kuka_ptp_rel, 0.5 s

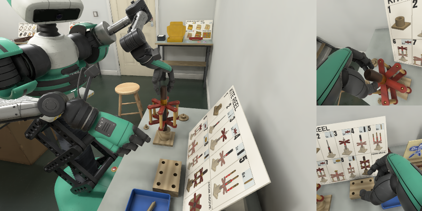R joints 102 80 -95 124 -112 39 -96, 526 -192 228, 16 63 -76, 97 -26 -1, 24, tips 15 20 124, 15 74 126, 6 43 74, -10 40 66, -22 39 60. L joints 127 17 -109 96 88 -101 129, 508 55 251, 0 -1 -100, -55 -84 1, 31, tips 15 -24 124, 24 -70 126, 7 -70 125, -10 -40 65, -21 -39 59. Torso joints 219. Base. Camera 722 -513 549, -33 79 -52, 93 37 -3

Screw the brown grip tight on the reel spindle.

R: PTP_REL {A1 -0.21, A2 -0.11, A3 -0.15, A4 -0.10, A5 -0.27, A6 -0.19, A7 0.14}
R: GRIP(24.4)
L: PTP_REL {A1 -1.20, A2 -7.65, A3 -3.02, A4 -13.62, A5 11.57, A6 -7.22, A7 16.32}
L: GRIP(7.3)
L: SET_thumb({thumb_x -0.4, thumb_y -4.9, thumb_z -1.0})
L: SET_index({index_x 0.2, index_y 6.0, index_z -0.7})
L: SET_middle({middle_x 0.0, middle_y 5.9, middle_z -0.9})
L: SET_little({little_x -0.1, little_y 0.2, little_z 1.2})
SET_torso({t1 1.4})
